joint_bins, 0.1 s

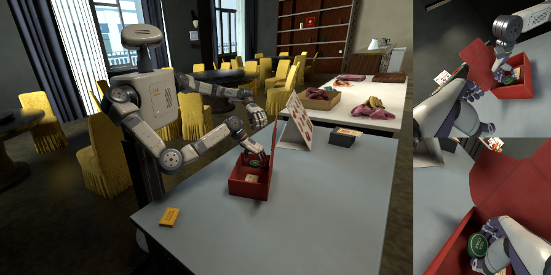R joints 46 4 -59 87 12 -84 52, 574 70 66, 0 0 -100, 99 14 0, 51, tips 15 14 124, 21 81 125, 4 79 125, -13 74 122, -27 76 109. L joints 21 70 -26 114 90 -39 -24, 519 261 171, 25 -25 -94, -65 68 -35, 62, tips 15 -8 125, 21 -85 125, 4 -85 125, -13 -86 122, -28 -88 109. Torso joints 694. Base. Camera 830 -783 597, -47 79 -40, 87 48 -8

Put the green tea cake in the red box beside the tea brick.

126 128 127 125 126 133 129 97 128 128 128 128 128 128 128 128 128 128 128 128 128 128 128 128 128 128 128 128 128 128 163 128 128 128 128 128 128 128 128 128 128 128 128 128 128 128 128 128 128 128
